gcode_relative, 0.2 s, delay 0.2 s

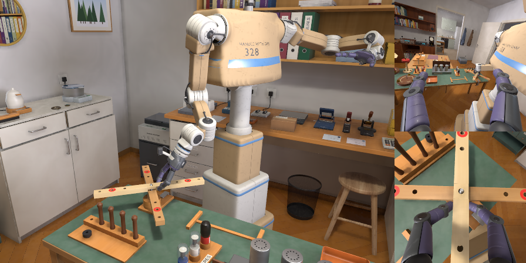R 46 -506 99, -25 -49 -84, -90 44 0, 23, tips 0 -19 145, 0 21 146. L 373 294 557, 2 -100 -7, -97 -3 22, 126, tips 0 75 146, 0 -74 147. Base. Camera 888 -1066 666, -71 63 -33, 66 75 1

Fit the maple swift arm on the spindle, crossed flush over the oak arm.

T1 G91 G1 X0.4 Y-0.2 Z-5.3 A0.0 B0.0 C0.0 S8.4
